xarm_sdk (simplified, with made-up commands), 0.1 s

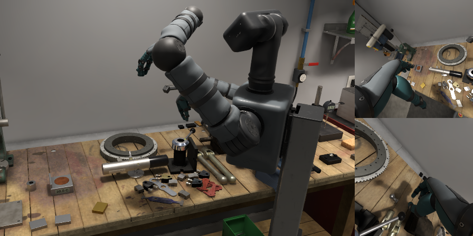R 436 -419 1022, -29 3 -96, 67 -71 -22, 6, tips 16 31 122, 16 61 123, 6 43 73, -10 41 65, -22 39 59. L 382 -18 1339, 0 0 -100, -100 0 0, 96, tips 15 12 123, 21 -106 124, 4 -106 125, -13 -107 122, -28 -104 102. Camera -109 1028 1683, 34 -85 -39, -92 -39 5
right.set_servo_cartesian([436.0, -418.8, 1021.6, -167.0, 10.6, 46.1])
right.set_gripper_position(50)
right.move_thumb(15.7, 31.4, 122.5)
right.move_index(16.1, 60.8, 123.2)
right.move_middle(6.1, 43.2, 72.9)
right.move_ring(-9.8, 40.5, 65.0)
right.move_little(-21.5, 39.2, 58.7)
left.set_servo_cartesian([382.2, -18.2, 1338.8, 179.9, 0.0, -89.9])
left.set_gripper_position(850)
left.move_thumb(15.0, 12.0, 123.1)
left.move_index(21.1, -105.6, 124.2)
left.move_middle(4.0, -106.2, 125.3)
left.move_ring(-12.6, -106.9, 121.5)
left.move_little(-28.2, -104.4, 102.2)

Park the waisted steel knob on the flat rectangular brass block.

right.set_servo_cartesian([445.4, -417.9, 974.7, -166.3, 12.5, 40.3])
right.set_gripper_position(16)
right.move_thumb(15.6, 32.1, 121.9)
right.move_index(16.0, 61.9, 123.6)
right.move_middle(6.0, 43.2, 73.0)
right.move_little(-21.4, 39.1, 58.7)
left.set_servo_cartesian([382.8, -18.3, 1338.7, 179.9, -0.1, -89.9])
